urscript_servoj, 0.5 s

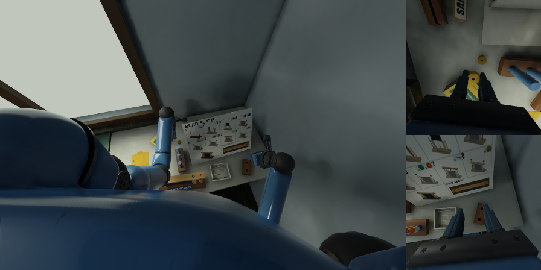R joints -2 -12 135 13 -95 156, 422 -154 207, 43 24 -87, 50 -87 1, 44. L joints 17 10 93 0 -103 98, 476 335 82, 0 1 -100, -91 -42 0, 26. Torso joints 739. Base. Camera 94 19 868, 48 14 -87, 29 -96 0
servoj([-0.0299, -0.2179, 2.3577, 0.2349, -1.6665, 2.7262]) # right
rq_move(136) # right
servoj([0.2892, 0.1661, 1.6288, -0.0065, -1.7979, 1.7121]) # left
rq_move(185) # left
set_torso([0.739])
set_base([0.000, 0.000, 0.0000])

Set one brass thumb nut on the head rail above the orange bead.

servoj([-0.0304, -0.2233, 2.3488, 0.2343, -1.6523, 2.7232]) # right
servoj([0.2894, 0.1669, 1.6154, -0.0064, -1.7860, 1.7121]) # left
rq_move(207) # left
set_torso([0.755])
set_base([0.000, 0.000, -0.0001])
